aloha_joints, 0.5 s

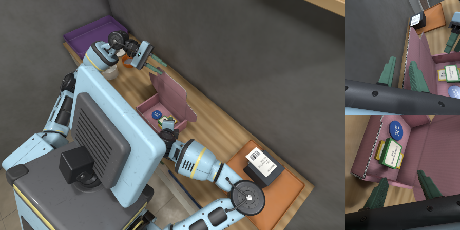R joints 135 33 -92 129 -124 72 -14, 497 -27 118, 65 35 -68, 59 32 74, 59. L joints 123 34 -54 76 -62 71 -82, 620 99 315, 19 -89 -42, -71 17 -69, 28. Torso joints 332. Base. Camera 172 -279 890, 42 31 -85, 58 -82 -1
[2.152, 0.599, -0.945, 1.320, -1.077, 1.234, -1.435, 0.25, 2.350, 0.577, -1.601, 2.257, -2.171, 1.249, -0.242, 0.54, 0.332, 0.000, 0.000, 0.000]

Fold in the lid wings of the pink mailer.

[2.070, 0.638, -0.970, 1.395, -1.077, 1.142, -1.516, 0.25, 2.347, 0.575, -1.604, 2.254, -2.171, 1.248, -0.242, 0.54, 0.331, 0.000, 0.000, 0.000]
